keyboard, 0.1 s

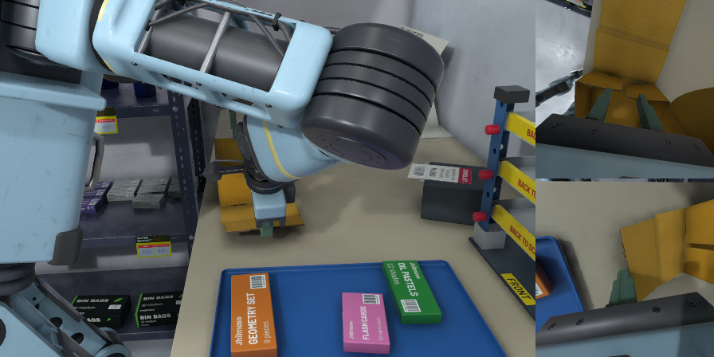R -21 414 736, -4 93 37, -12 -38 92, 0. L -69 366 1129, 0 100 1, 99 0 14, 44. Base. Camera 454, -2 40 92, 100 5 0

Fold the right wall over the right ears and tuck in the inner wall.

R> q1 l1 L> z2
